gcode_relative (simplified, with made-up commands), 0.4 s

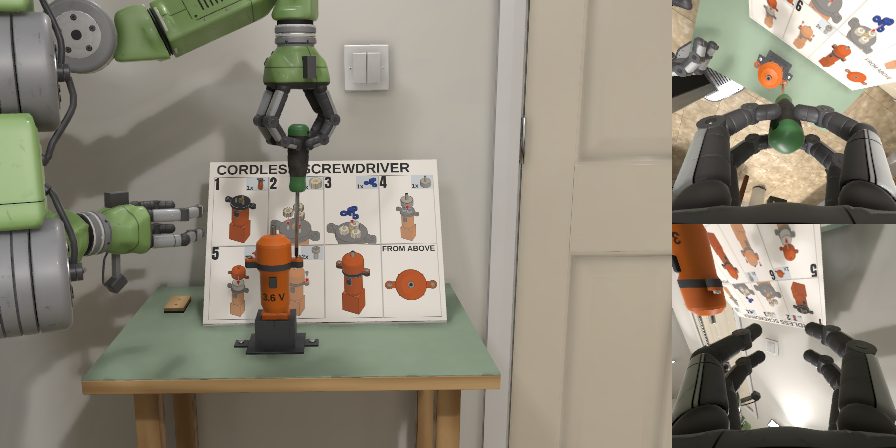R 447 -21 204, 100 0 -6, 0 100 0, 47, tips 18 -32 147, 18 32 147, -18 32 147, -18 -32 147. L 539 -182 312, -1 0 -100, 91 -42 -1, 11, tips 19 16 131, 18 -11 132, -18 -12 131, -18 10 133. Base. Camera -253 -808 418, 80 56 -21, 57 -82 -1

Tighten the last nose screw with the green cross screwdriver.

T2 G91 G1 X6.0 Y2.3 Z-0.1 A0.1 B-0.2 C45.4 S0.0
